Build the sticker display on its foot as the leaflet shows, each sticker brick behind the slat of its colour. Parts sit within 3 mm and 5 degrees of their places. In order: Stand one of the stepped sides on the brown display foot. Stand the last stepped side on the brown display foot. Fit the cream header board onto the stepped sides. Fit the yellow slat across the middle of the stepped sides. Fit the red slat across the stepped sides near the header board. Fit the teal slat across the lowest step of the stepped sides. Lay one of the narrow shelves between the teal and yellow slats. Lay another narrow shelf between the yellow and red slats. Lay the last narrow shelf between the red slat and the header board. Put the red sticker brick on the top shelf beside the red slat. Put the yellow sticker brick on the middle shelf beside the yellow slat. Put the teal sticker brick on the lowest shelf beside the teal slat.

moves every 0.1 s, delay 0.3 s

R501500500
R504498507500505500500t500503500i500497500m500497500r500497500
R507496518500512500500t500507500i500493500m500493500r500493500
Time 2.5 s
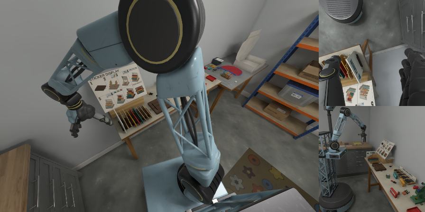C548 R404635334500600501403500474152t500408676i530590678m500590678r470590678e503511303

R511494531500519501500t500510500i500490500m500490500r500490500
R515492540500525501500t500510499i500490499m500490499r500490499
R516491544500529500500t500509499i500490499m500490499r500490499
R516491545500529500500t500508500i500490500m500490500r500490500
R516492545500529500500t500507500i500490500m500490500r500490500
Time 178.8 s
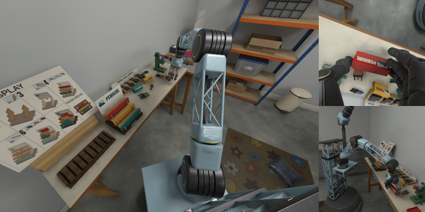C548 R530638475484598507476503403085t500440676i530548678m500548678r470555678e547538359

R464487460
R465487461r500493500
R465486461499501500500
R465486461t500504500m500501500
R464486461i500501500e486482469
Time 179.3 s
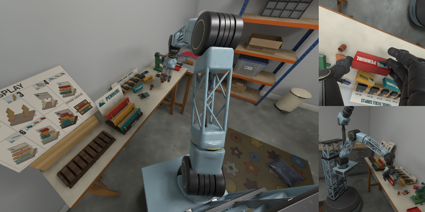C548 R511630455484598507476503403084t500440676i530548678m500548678r470555678e540524343

R465486461r500494500e487483469
R465487461e489485469
R465487461
R464487461r500493500
R465486461500501500500t500505500i500499500m500499500
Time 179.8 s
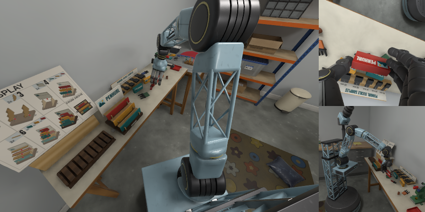C548 R492623434484598507475503403084t500440676i530548678m500548678r470555678e533514325

R466486461
R465486461
R464487461
R465487461
R465487461499500501500t500504500
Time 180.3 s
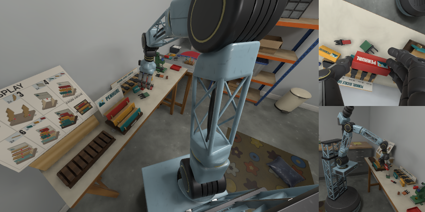C548 R472616412484598508474504404084t500441676i530548678m500548678r470555678e529507309

R465487461m500501500
R465486462499501500500i500501500
R464487461
R465487461
R465488461
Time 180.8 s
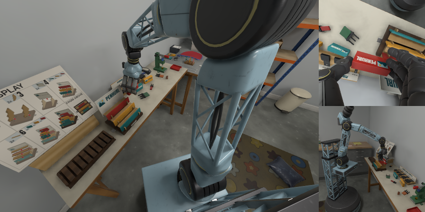C548 R453609391484598508473503404084t500440676i530548678m500548678r470555678e528504297

R467491463
R474503471i500499500m500499500
R482515480t500505501r500492500
R491522490
R497521496t500505500r500493500
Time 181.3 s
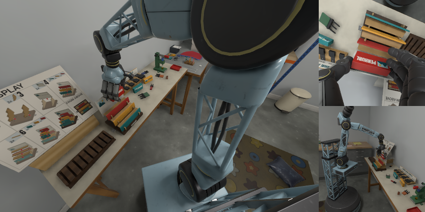C548 R435605371484598508473503404084t500440676i530548678m500548678r470555678e526503291

R500512499
hold
hold
hold
R501500501t500504500
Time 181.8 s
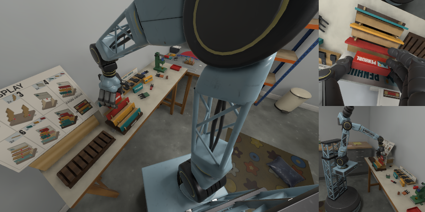C548 R432613368484598507473503404083t500441676i530548678m500548678r470556678e524504293

hold
Ri500501500m500501500
R501500501t500503500
hold
R501500500t500504500
hold
